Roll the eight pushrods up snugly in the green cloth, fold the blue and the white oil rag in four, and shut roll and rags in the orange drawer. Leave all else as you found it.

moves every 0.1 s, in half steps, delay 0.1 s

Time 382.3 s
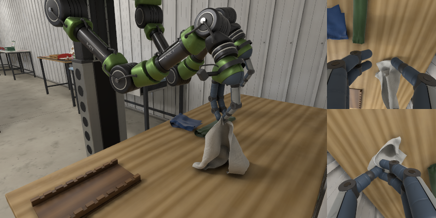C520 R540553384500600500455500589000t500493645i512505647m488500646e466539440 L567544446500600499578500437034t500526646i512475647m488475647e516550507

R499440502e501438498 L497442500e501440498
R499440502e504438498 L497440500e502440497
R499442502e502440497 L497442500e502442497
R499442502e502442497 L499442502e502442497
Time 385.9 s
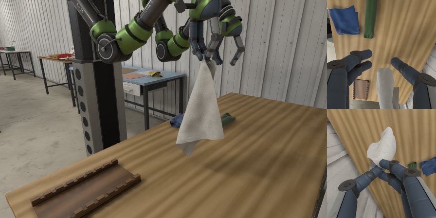C520 R526515396506600492444510582000t500493645i512505647m488500646e455514448 L556528449500600500577500436034t500526646i512475647m488475647e505522518

R445494544492486494500 L458574513
R446494545492486494500 L458574513
R448494543492488497500 L460572513500502500500
R452494541492488497500 L460568513
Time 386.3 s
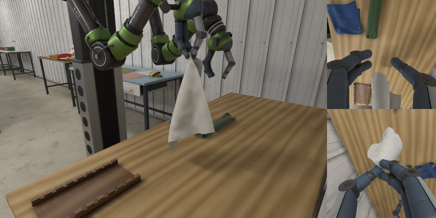C520 R517514402511599488439516577000t500493645i512505647m488500646e447520453 L550540451500600500577500436034t500526646i512475647m488475647e498527526

R458496536495490496500 L467558510
R464496531495490496500 L473548510
R473496522 L480536507
R481498516497496498500 L485526506
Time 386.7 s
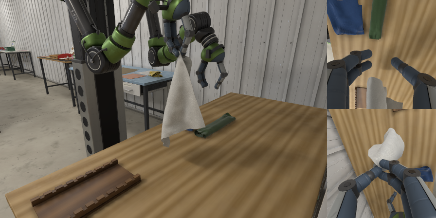C520 R511514408513598485435520573000t500493645i512505647m488500646e440525457 L545550452500600500576500436034t500526646i512475647m488475647e493530532

R488498509498498499500
hold
hold
hold
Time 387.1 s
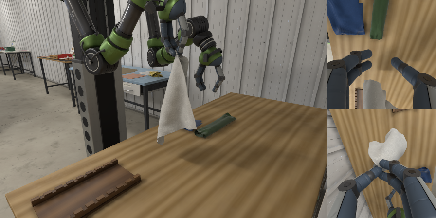C520 R509514409514598485434521572000t500493645i512505647m488500646e438526459 L543552453500600500576500436034t500526646i512475647m488475647e492531534

hold
hold
hold
hold
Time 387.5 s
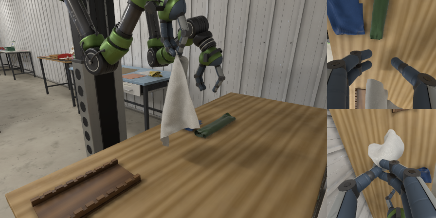C520 R509514409514598485434521572000t500493645i512505647m488500646e438526459 L543552453500600500576500436034t500526646i512475647m488475647e492531534

hold
hold
hold
hold
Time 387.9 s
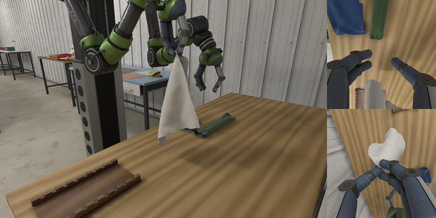C520 R509514409514598485434521572000t500493645i512505647m488500646e438526459 L543552453500600500576500436034t500526646i512475647m488475647e492531534

hold
hold
hold
hold
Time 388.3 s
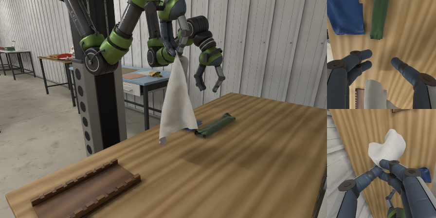C520 R509514409514598485434521572000t500493645i512505647m488500646e438526459 L543552453500600500576500436034t500526646i512475647m488475647e492531534

hold
hold
hold
hold
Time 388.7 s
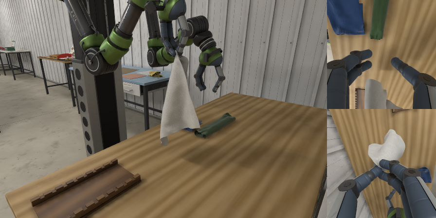C520 R509514409514598485434521572000t500493645i512505647m488500646e438526459 L543552453500600500576500436034t500526646i512475647m488475647e492531534

hold
hold
hold
hold
